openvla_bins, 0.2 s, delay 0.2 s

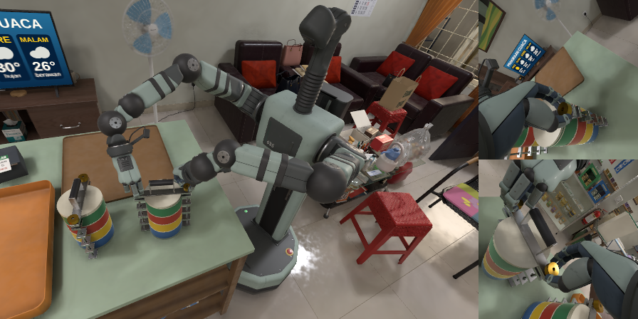R -306 89 723, -14 72 68, 50 65 -57, 18, tips 12 24 104, 20 55 105, 5 54 104, -9 34 52. L -163 84 761, -15 72 67, 65 58 -49, 19, tips 13 -25 104, 20 -57 105, 5 -55 105, -8 -34 52. Base. Camera 810, 15 -73 -67

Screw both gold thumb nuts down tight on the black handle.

129 128 128 117 171 168 13 128 127 129 128 129 129 128 128 129 128 129 127 127 128 128 117 171 169 11 128 128 128 128 128 128 128 128 128 128 128 127 128 128 128
